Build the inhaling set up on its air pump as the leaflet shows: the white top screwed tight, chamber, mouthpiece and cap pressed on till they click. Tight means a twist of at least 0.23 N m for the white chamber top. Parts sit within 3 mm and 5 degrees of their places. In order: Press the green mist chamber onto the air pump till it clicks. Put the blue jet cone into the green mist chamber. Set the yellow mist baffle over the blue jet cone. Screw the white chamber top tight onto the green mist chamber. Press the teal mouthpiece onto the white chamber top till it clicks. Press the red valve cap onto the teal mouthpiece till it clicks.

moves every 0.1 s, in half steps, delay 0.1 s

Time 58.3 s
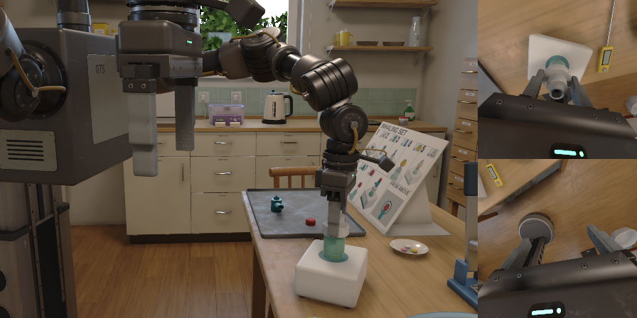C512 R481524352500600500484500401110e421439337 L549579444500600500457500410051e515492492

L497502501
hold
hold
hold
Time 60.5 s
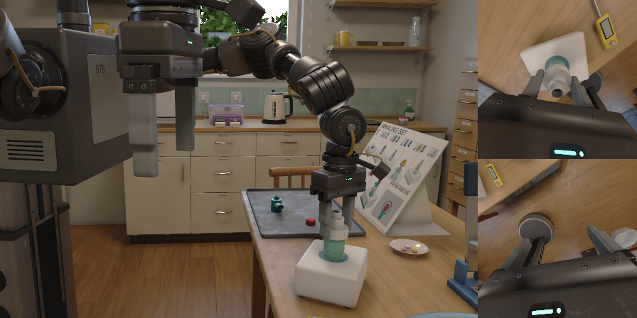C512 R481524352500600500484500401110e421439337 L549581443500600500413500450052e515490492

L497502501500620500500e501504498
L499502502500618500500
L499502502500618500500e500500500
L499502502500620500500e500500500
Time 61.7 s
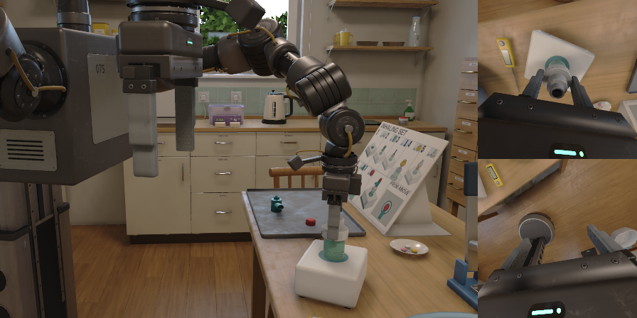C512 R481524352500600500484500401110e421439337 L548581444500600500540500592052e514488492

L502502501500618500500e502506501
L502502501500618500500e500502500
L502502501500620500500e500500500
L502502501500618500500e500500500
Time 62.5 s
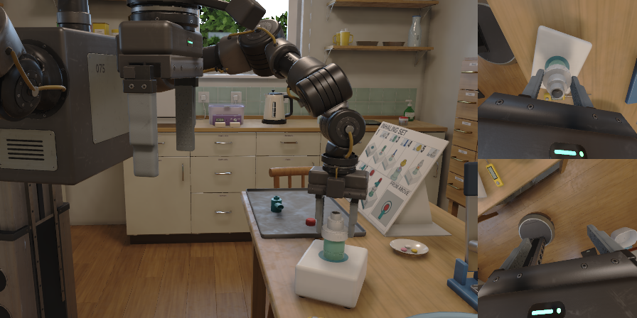C512 R481524352500600500484500401110e421439337 L549581444500600500590500456052e514488492

L500500500500544500510
L500500500500522500506
hold
hold
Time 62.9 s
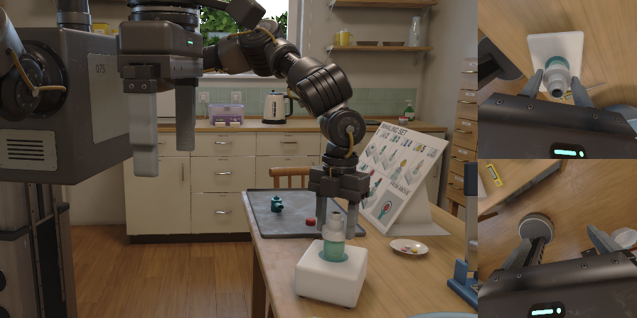C512 R481524352500600500484500401110e421439337 L549581444500600500575500433061e514488492

hold
L500500500
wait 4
L500500500500488500500
L500500500500474500500
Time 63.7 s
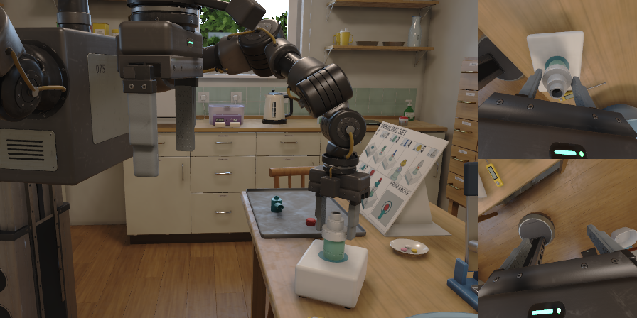C512 R481524352500600500484500401110e421439337 L549582444500600500575500434058e514488492

L500500500500448500500
L500500500500424500500
L497500501500402500500
L497500501500388500500
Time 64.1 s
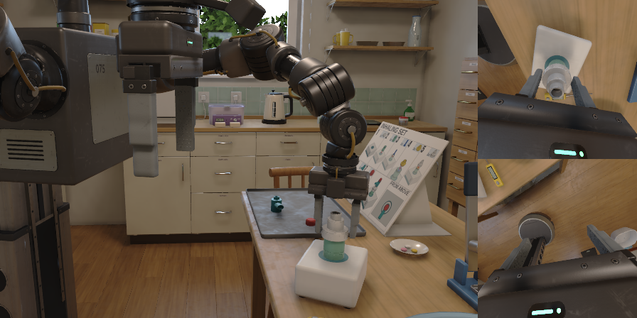C512 R481524352500600500484500401110e421439337 L549582444500600500595500470058e515491492

L499500502500382500500
L500500500500380500500e502512501
L500500500500382500500e499502497
L498498499500382500500e499500497
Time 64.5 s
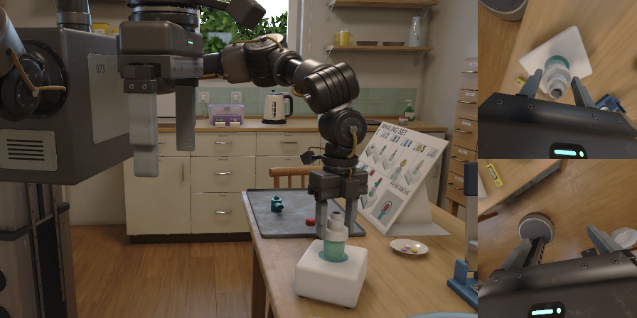C512 R481524352500600500484500401110e421439337 L549582444500600500587500549058e516495494

L498500499500382500500e499500497
L498500499500382500500e499502497
L500500500500382500500e498496499
L500500500500382500500e500500500
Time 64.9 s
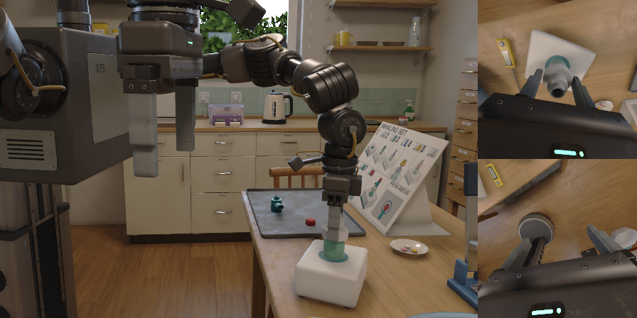C512 R481524352500600500484500401110e421439337 L548582444500600500522500597058e516495493

L500498500500380500500e499500497
L498500499500380500500e499500497
L500500500500382500500e499502497
L500500500500382500500e499502497
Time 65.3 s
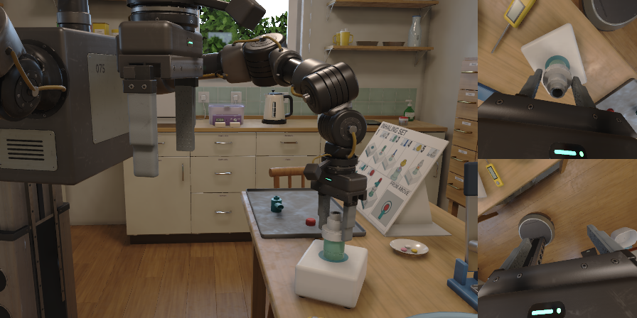C512 R481524352500600500484500401110e421439337 L548582444500600500443500582058e516495493

L500500500500382500500e500500500
L499500502500382500500e498494499
L500498500500380500500e498494499
L500498500500382500500
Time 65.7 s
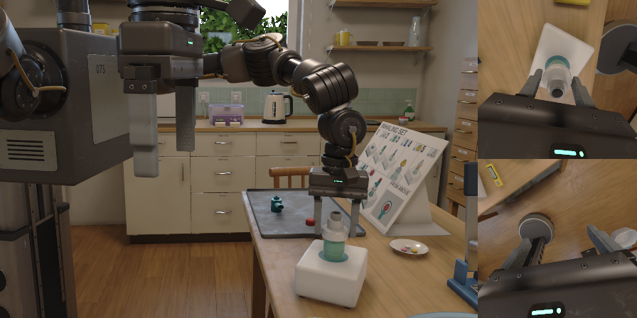C512 R481524352500600500484500401110e421439337 L549582444500600500401500513058e516495493

L500498500500382500500e502508501
L501502503499384502500e500498500
L502500501500392500500
L500500500500408500500e500498500
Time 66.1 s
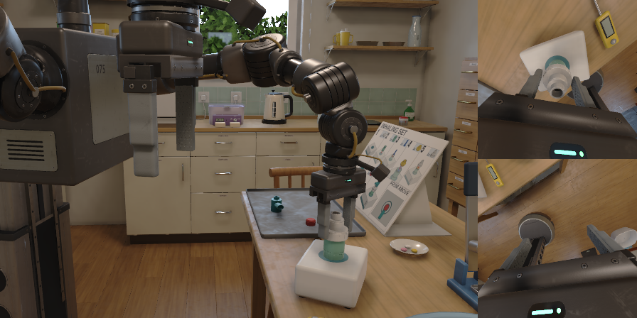C512 R481524352500600500484500401110e421439337 L549581444500600500423500436058e516495493

L500500500500432500500
L499498502500456500497
L499500502500480500496
hold
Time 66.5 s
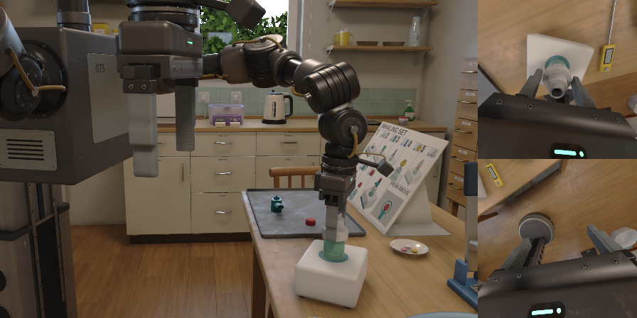C512 R481524352500600500484500401110e421439337 L549581444500600500457500410056e516496493

L500500500500500500497
L500500500
hold
L500500500500502500500
L500500500500512500500
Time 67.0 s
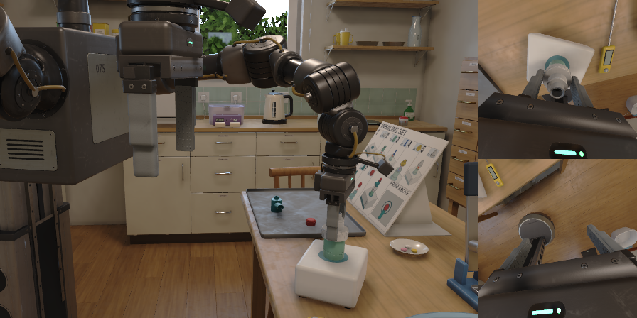C512 R481524352500600500484500401110e421439337 L549581444500600500457500410052e516496493

L500500500500526500500
L500500500500552500500
L500500500500576500500
L500500500500598500500
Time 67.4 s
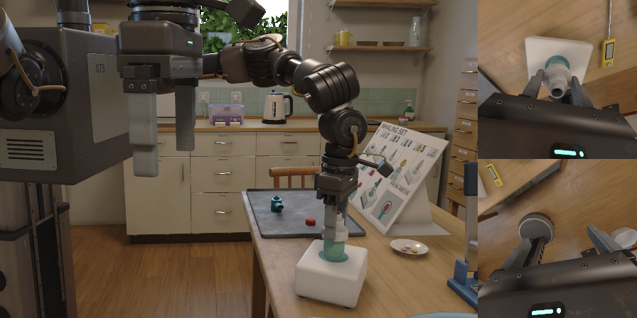C512 R481524352500600500484500401110e421439337 L549581444500600500441500419052e516495493

L500500500500610500500e493470496
L500500500500618500500
L499500502500620500500e495484496
L499500502500618500500
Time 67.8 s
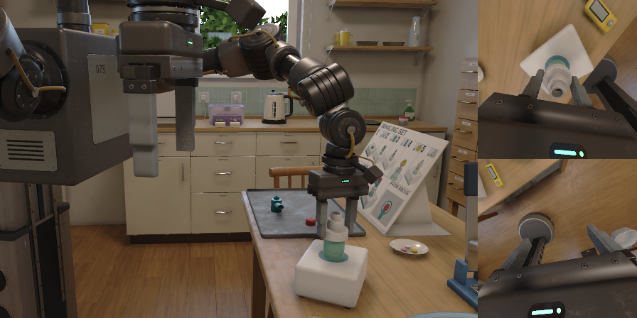C512 R481524352500600500484500401110e421439337 L549581444500600500402500480052e514490492

L499500502500620500500e500498500
L499500502500620500500e501506498
L500500500500618500500
L500500500500620500500e500500500
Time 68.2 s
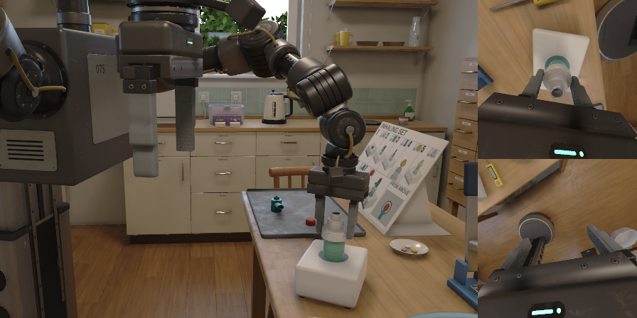C512 R481524352500600500484500401110e421439337 L548582444500600500419500559052e514489492

L499500502500618500500e503506504
L500500500500618500500
L500500500500618500500e500496504
L500500500500618500500e501502503
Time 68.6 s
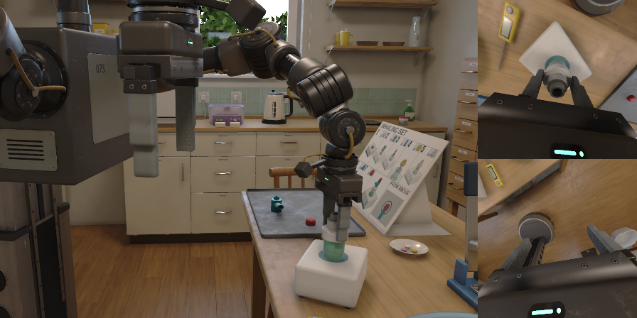C512 R481524352500600500484500401110e421439337 L548582444500600500489500599052e514489492

L502500501500618500500e503506504
L502500501500618500500e501500503
L500500500500618500500e500496504
L500500500500620500500e501500503
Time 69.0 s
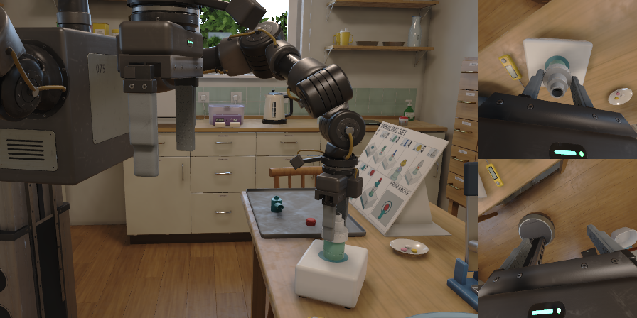C512 R481524352500600500484500401110e421439337 L548582444500600500566500575052e514489492

L502500501499620502500
L502500501499620502500e500500500
L500500500500618500500e500502500
L500500500500608500500e501502503
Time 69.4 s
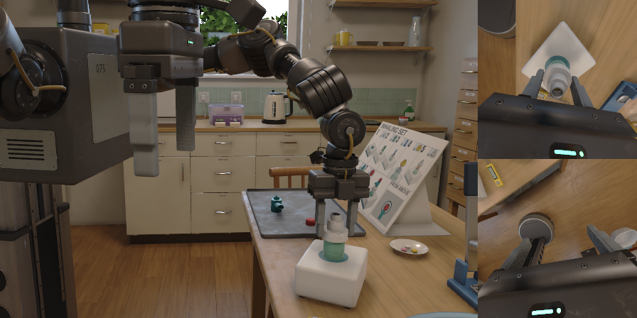C512 R481524352500600500484500401110e421439337 L548582444500600500600500501052e514489492

L500500500500592500500e501502503
L500500500500566500500
L500500500500544500506e502506501
hold
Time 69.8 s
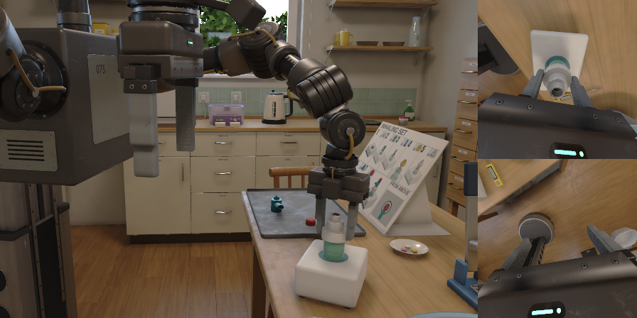C512 R481524352500600500484500401110e421439337 L549582444500600500581500441052e514489492

L500500500500506500500
hold
hold
hold
L500500500500490500500
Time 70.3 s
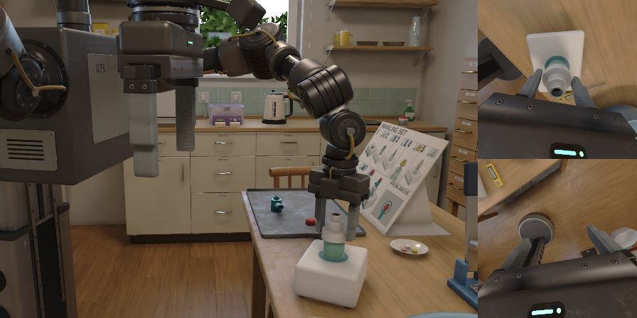C512 R481524352500600500484500401110e421439337 L549582444500600500575500434058e514490492

L499500502500474500500
L499500502500450500500
L500500500498428499500
L502500501498408499500
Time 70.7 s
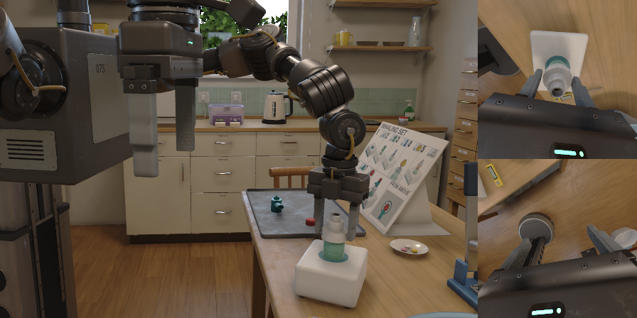C512 R481524352500600500484500401110e421439337 L548582444500600500585500448058e515491492

L501500503500394500500
L499500502500388500500e502514501
L498500499500388500500
L498498499500388500500e499502497
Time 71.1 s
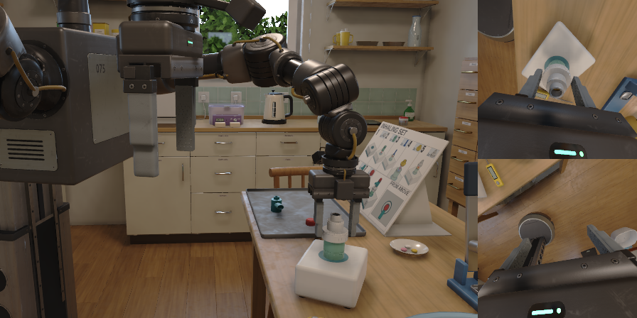C512 R481524352500600500484500401110e421439337 L549582444500600500599500516058e516495493

L498498499500388500500e499498497
L500500500500388500500e500494500
L498502499500388500500e500500500
L500500500500388500500e500500500
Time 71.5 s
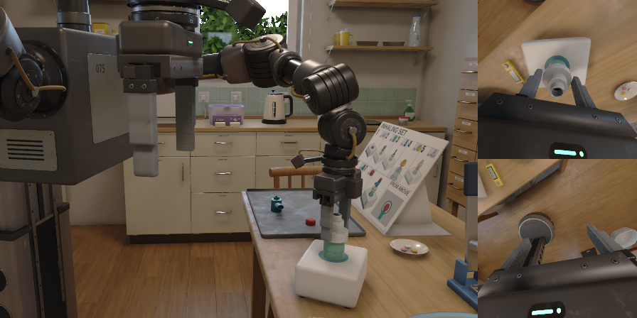C512 R481524352500600500484500401110e421439337 L548582444500600500559500581058e516495493

L500498500500388500500e501500503
L500498500500388500500e500500500
L500500500500388500500e500500500
L500500500500386500500e500500500
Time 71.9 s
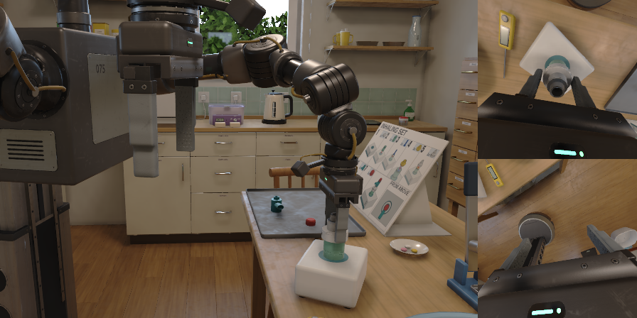C512 R481524352500600500484500401110e421439337 L548582444500600500484500599058e516495493

L500500500500388500500e500498500
L500500500500398500500e500500500
L500500500500412500500e500498500
L500500500500436500500
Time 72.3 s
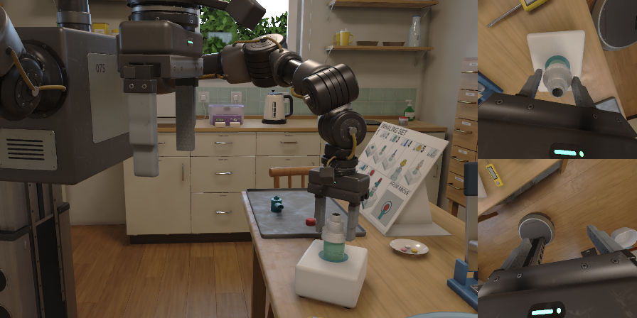C512 R481524352500600500484500401110e421439337 L549582444500600500420500560058e516495493

L500498500500460500497
L498500499499482502496
hold
L499500502500498500497
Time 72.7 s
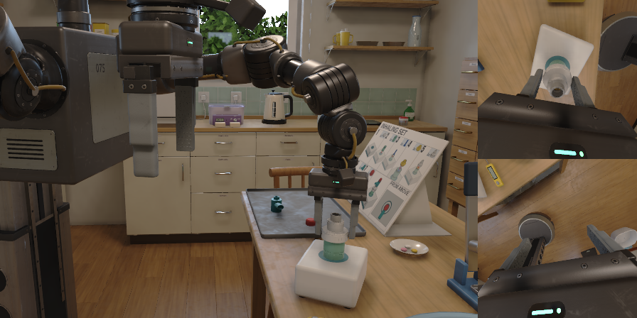C512 R481524352500600500484500401110e421439337 L548582443500600500405500531054e516496493

hold
hold
L501500503500502500500
L501500503500512500500
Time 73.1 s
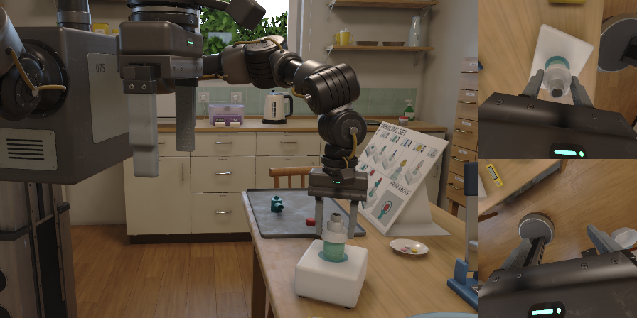C512 R481524352500600500484500401110e421439337 L548582443500600500405500530052e516496493

L501500503500528500500
L499500502500554500500
L499500502500580500500
L501500503501604498500
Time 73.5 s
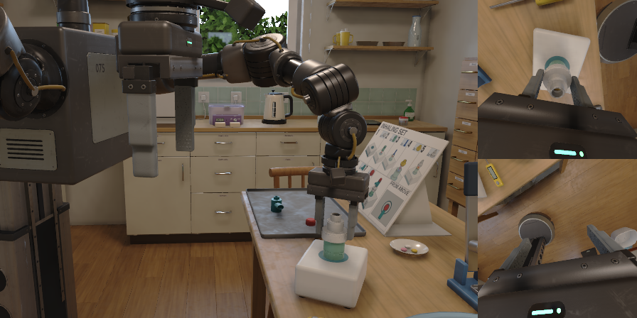C512 R481524352500600500484500401110e421439337 L548582444500600499416500554052e516495493

L501500503501616498500
L501500503500622500500
L499500502500624500500e495486496
L499500502500626500500e498496499
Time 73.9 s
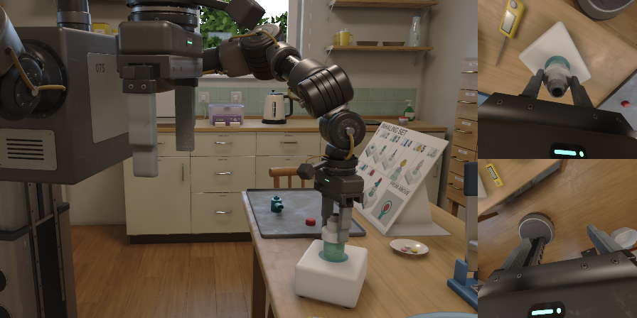C512 R481524352500600500484500401110e421439337 L548582444500600500481500598052e515490492

L502500501500624500500
L502500501500622500500e498496499
L501500503499624497500e502500501
L499500502500624500500e502500505
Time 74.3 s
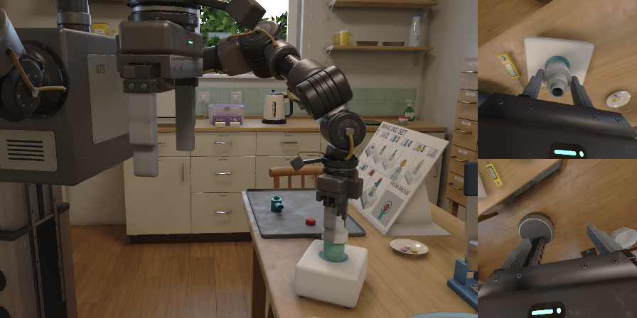C512 R481524352500600500484500401110e421439337 L548582444500600500563500578052e514489492

L499500502500624500500e500500500
L501500503500624500500e500502500
L501500503500620500500e502506501
L502500501500610500500
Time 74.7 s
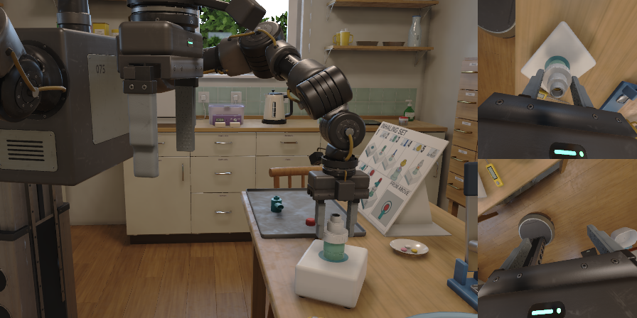C512 R481524352500600500484500401110e421439337 L548583444500600500600500502052e514489492

L500500500500596500500e500500500
L500500500500572500500
L500500500499546502500
L500500500500522500500
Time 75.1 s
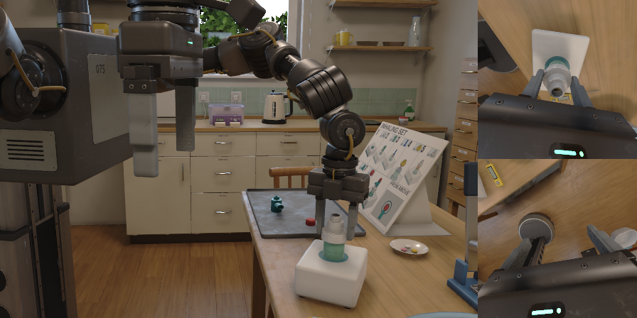C512 R481524352500600500484500401110e421439337 L549582444500600500584500446052e514489492

L500500500500508500500
hold
hold
L500500500500500500490
L500500500500500500490
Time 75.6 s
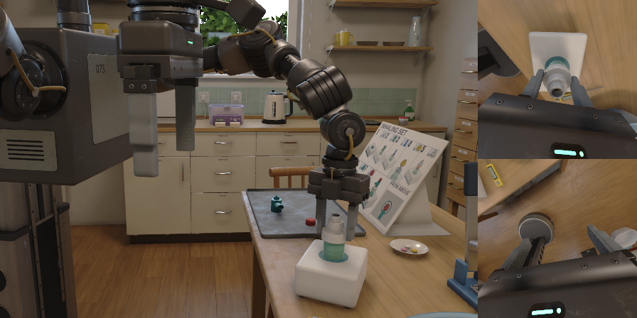C512 R481524352500600500484500401110e421439337 L549582444500600500580500440052e514489492

L500500500500504500490
L500500500500506500500
L500500500500510500500
L500500500500510500500
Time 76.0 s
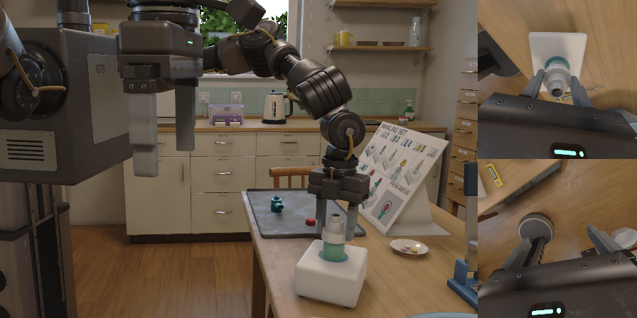C512 R481524352500600500484500401110e421439337 L549582444500600500580500440051e514489492

L500500500500508500500
hold
hold
L500500500500504500518
hold
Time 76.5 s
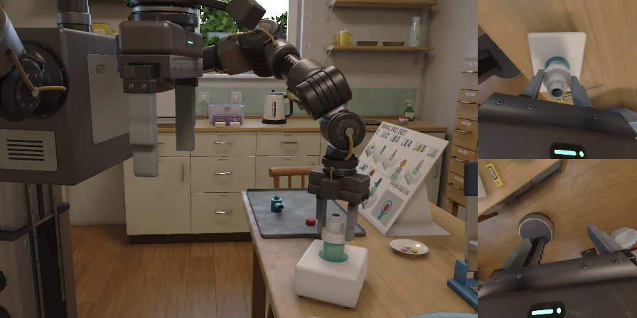C512 R481524352500600500484500401110e421439337 L549582444500600500578500437051e514489492

hold
hold
hold
hold
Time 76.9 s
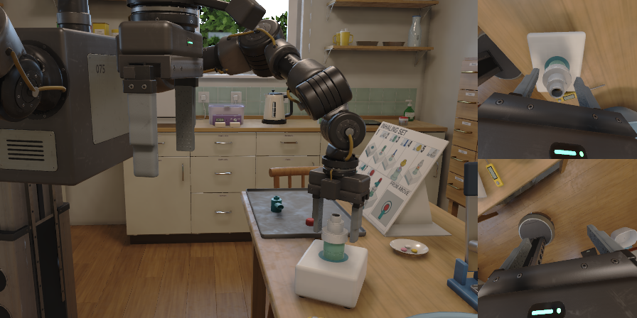C512 R481524352500600500484500401110e421439337 L549583444500600500577500436069e514489492

L500494500
L500484500
L500472500
L499462502
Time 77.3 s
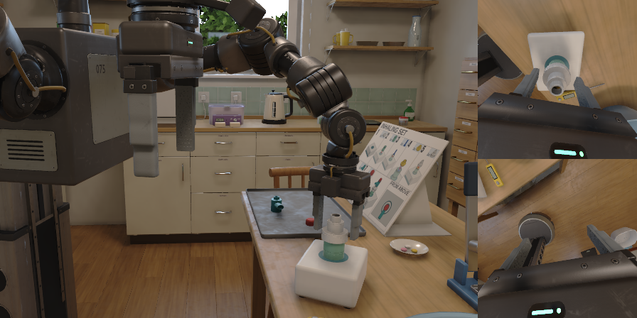C512 R481524352500600500484500401110e421439337 L549580444500600500577500436069e514488492

L498454504
L498448508
L497454521500496500500
L493464537500492500500e511474546
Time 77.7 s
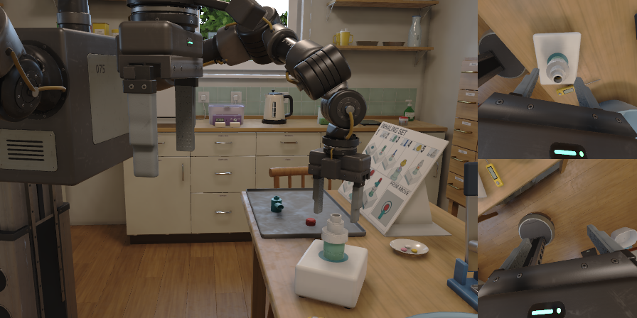C512 R481524352500600500484500401110e421439337 L548571445500600500577500436069e513481493

L491476558500488500481
L488486579499484502500
L485494599499478502500
L481498616500474500500
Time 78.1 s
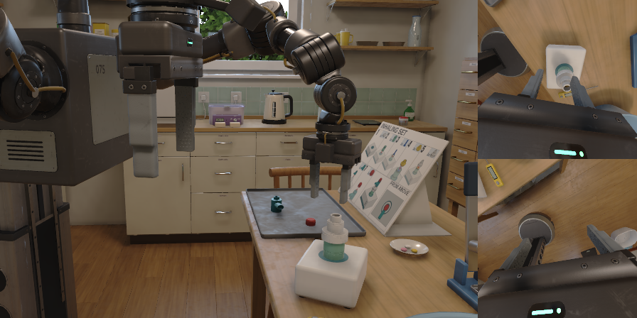C512 R481524352500600500484500401110e421439337 L546567457500600500583500444050e516476506

L478500627502472501500
L476500631502472501500
L477500633499472502500
L478500634499472502500
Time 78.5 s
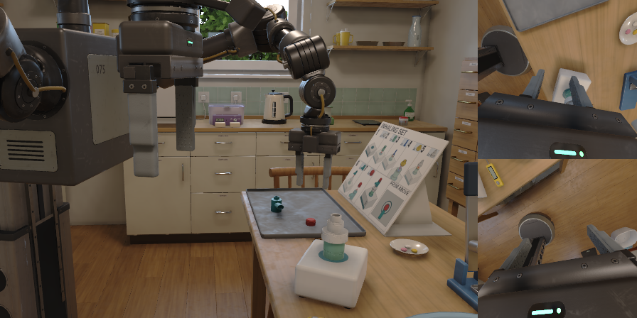C512 R481524352500600500484500401110e421439337 L542567483501600500592499461050e519474532

L478502634502472501500e478498625
L478508632502472501500e471500617
L477520633502470501500e466510619
L477534633500472500500e460524617
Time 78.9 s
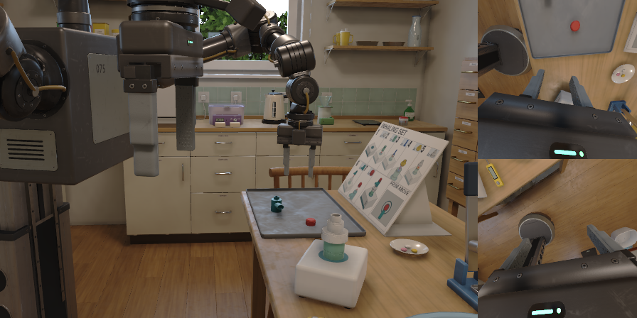C512 R481524352500600500484500401110e421439337 L538568510500600500598500480050e515473558

L478550634500472500500
L478566634499472502500
L478574627501472503500e455570600
L479576615502474501500e454574589
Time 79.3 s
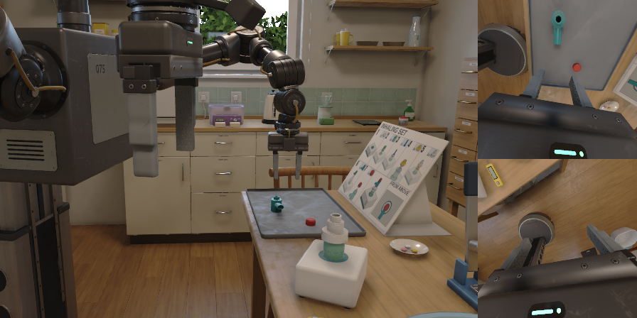C512 R481524352500600500484500401110e421439337 L533579537500600499600500500050e507481582

L485568595501480498500e459560565
L488556574501484498500e466542546
L491538549500490500500e476534531
L495522529500494500500e483528521
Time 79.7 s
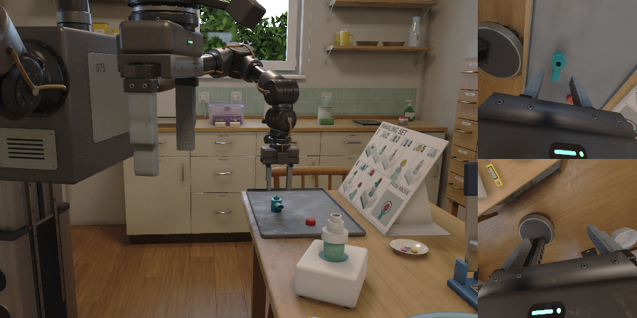C512 R481524352500600500484500401110e421439337 L530592555500600500599500514050e498493597

L498508513e490518511
hold
hold
hold
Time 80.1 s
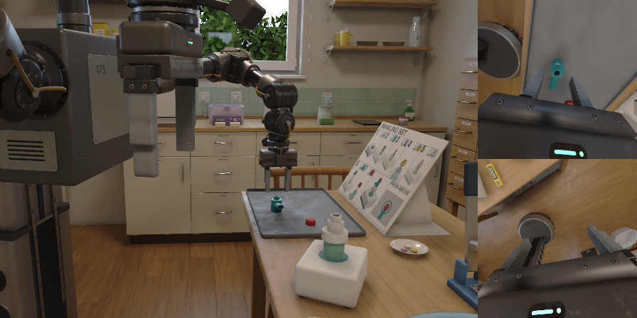C512 R481524352500600500484500401110e421439337 L530594558500600499599500515050e495497600

L500500500
hold
L500504500
L498508499
L498518499
